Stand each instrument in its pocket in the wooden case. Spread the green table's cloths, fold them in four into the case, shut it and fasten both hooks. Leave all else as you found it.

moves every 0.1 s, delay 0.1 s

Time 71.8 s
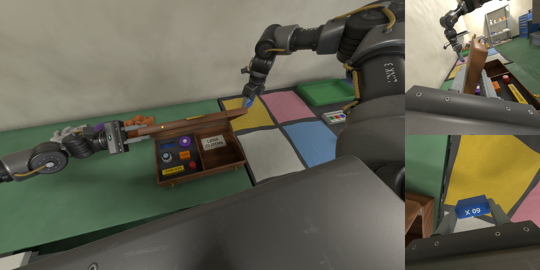C556 R557621384500600500570500571063e594527342 L448593322597500525521552417028e346565256

R505498478500484499500 L497495512492500498500
R506498477500484500500 L496494515489499498500
R506498477499484500500 L495494517488500497500
R506498477499484500500 L495494519487500496500
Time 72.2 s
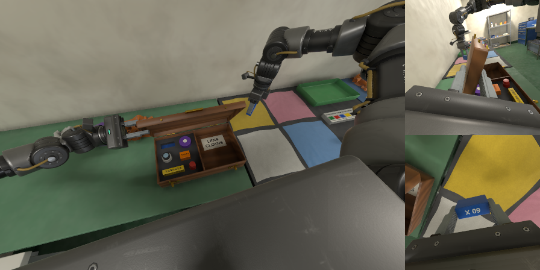C556 R559620375500600501552499586063e602526338 L447591327597500525523542412028e347565258

R505498478500484500500 L495495519487500496500
R505498478500484500500 L495496519487500497500e505498511
R506498478499485500500 L495497519487499497500e505497511
R505499480499486500500 L495498519487499497500
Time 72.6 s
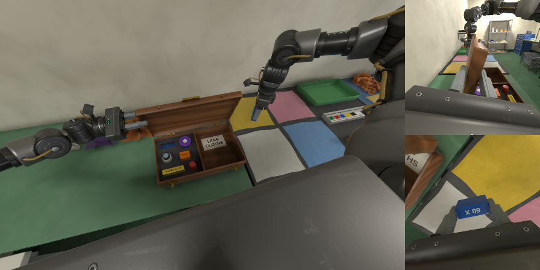C556 R562619365500600501530499595063e608525334 L445589335597500524524523406028e349564262

R504499484500488500500 L495499519487500496500
R503498488500491500500 L495500519487500496500
R502499491500494500500 L495502519487500497500
R501499495 L495502519488500497500
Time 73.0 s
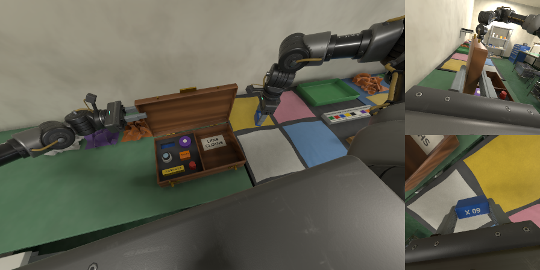C556 R564618358500600501513499599063e612525331 L443589343597499525525503403028e351565266

L495503519488499497500
R500500500499500500500 L496504517489499497500
L496504514490500497500
L498503510493500498500
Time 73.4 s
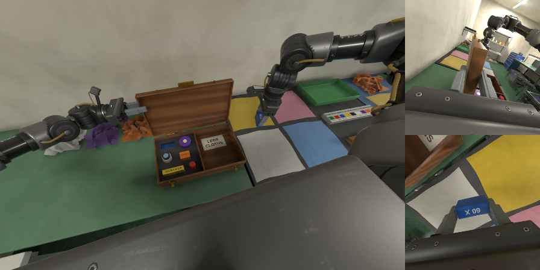C556 R564618357500600500510500600063e613525330 L441590351597500525525485404028e355567270

L498502507495500499500
hold
hold
hold
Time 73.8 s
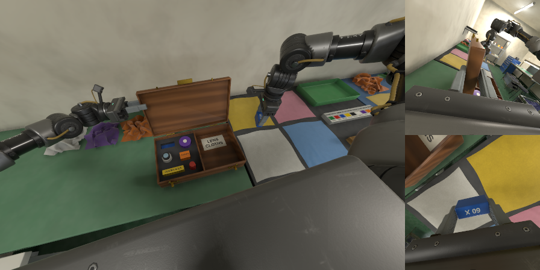C556 R564618357500600500510500600063e613525330 L440591354597500525524477406028e357569272

R497499498500498500500 L493499498500500500517
R494499496500496500500e496495502 L485499496
R489499494501493500500 L475499493
R485499492501491500500 L468500491499499501500
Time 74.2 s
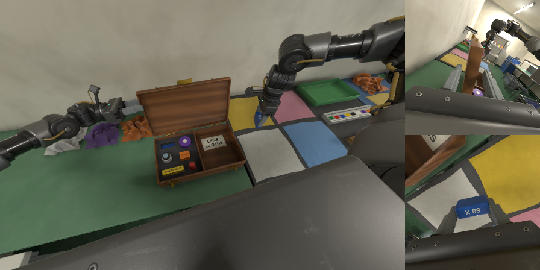C556 R562619356500600500506500600063e612524330 L436591353597500525524476406045e355568271

R482499490500489500500 L464502488499497504500
R480499489499487500500 L466502486499495507500
R479499488500486500500 L476503485498493510500
R478499488500486500500 L486505486497491513500
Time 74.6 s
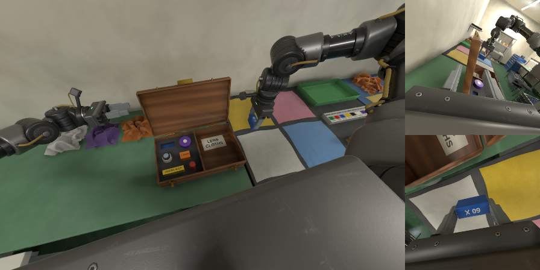C556 R554618352500600500489500599063e607523333 L422592348595507530531477408045e349564262

R479499489500487501500 L490506487498491515500
R479499489500487501500 L490506487498491515500
R479499489500487500500e480493508 L490506487497491515500
R478499488500487500500 L490506487497490515500
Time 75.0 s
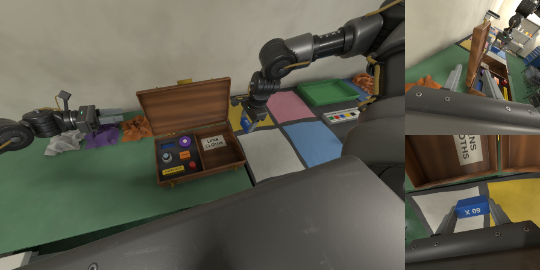C556 R545618347499600501469499595063e600522337 L417594343586527542548482414045e343555252

R478498488500486500500 L489505487498490515500
R479498488500486500500 L489504487498491515500e495481483
R479499489500487500500 L489505486497491515500
R479500489500487500500 L489505486497491514500
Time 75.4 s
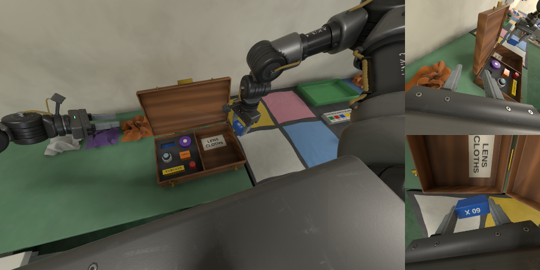C556 R536618343500600501451499587063e591520341 L413596337572546553562492422045e340548244

R478500489500486500500 L490506486495489512500
R478498489500486501500 L491505487493488509500
R477498489500487501500 L494504487491487505500
R476499491500487500500 L496504488489487502500
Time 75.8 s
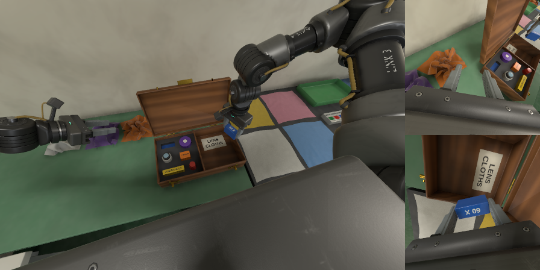C556 R527617338499600501435499576063e582519344 L409599331554560559575497434045e339543239

R475500493500486500500 L496504488489487501500
R473500494500486500500e471497504 L496505488489487501500
R472500494500487500500e468495502 L497505488489486501500
R472499495500487500500 L497504487488486501500
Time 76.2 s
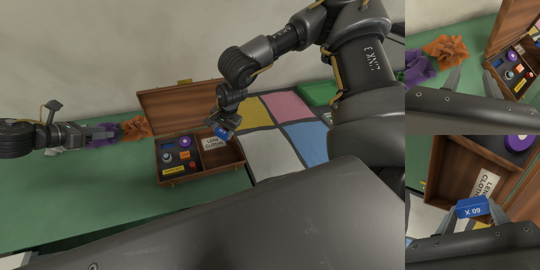C556 R516617335499600501421499561063e570518346 L407601326542570558587489451045e339540238

R472499495500487500500 L497504487488487501500
R472500495500487500500 L497504487488487502500e505484514
R472500495500486501500 L497505487489486502500e506483515
R471500495500486501500 L497505487489486501500
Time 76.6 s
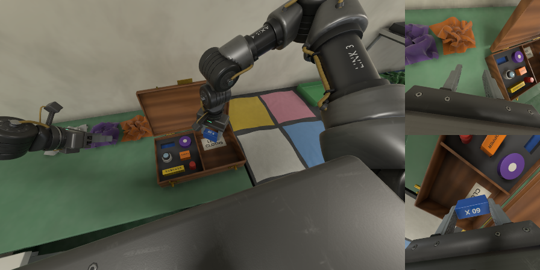C556 R504617333500600500410499544063e556517347 L405602321529580552595484472045e341535243

R472500495500487500500 L497504487489487501500
R472499495500487500500 L497504486488487501500
R472499495500486500500 L496504486488486502500
R472500495500486500500 L496504486489486502500
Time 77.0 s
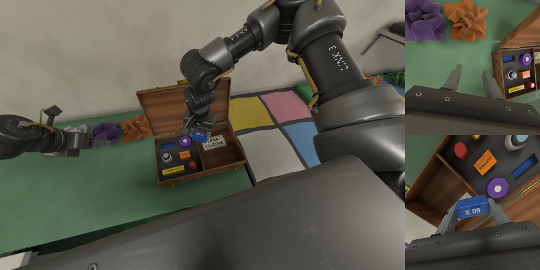C556 R492617331499600500403499526063e545517346 L404604315518588543598482494045e343529249

R471501496500487500500 L497503486489486501500
R468500498500487501500 L497504485488486501500
R466501499500486501500 L497504485488486501500
R464502501500486500500 L497504486489487501500
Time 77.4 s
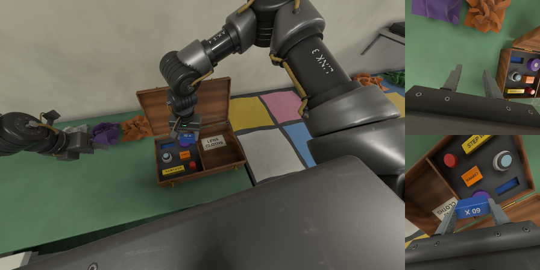C556 R479617330499600500400499506063e533518344 L402606309509595531597485517045e347524255

R463502502501487500500 L498503486489487501500
R463502502501487501500 L498503485488486501500e509489513
R465505502500487501500 L498503485488486501500e509489512
R467509503500488500500 L498503485489487502500
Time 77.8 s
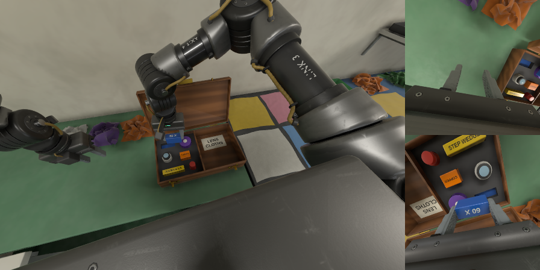C556 R463619330499600500401499486063e519519340 L401607303503599516592491539045e351520260

R477516503500491500500 L498503487490489501500
R488521503 L499502489492490501500
R495521503 L499502491494492501500
R499515502 L500501494495495501500
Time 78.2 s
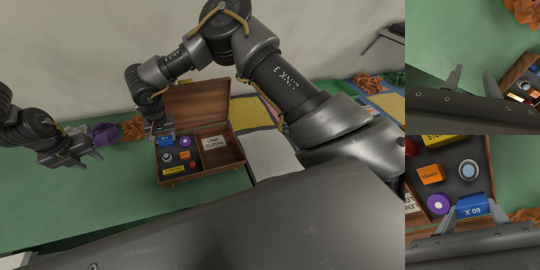C556 R455626332500600499403499476063e510525336 L401608298500600503584499554045e353518264

R501507501 L500500497497497500500
R501502500501499500500
hold
R500500500500500500500
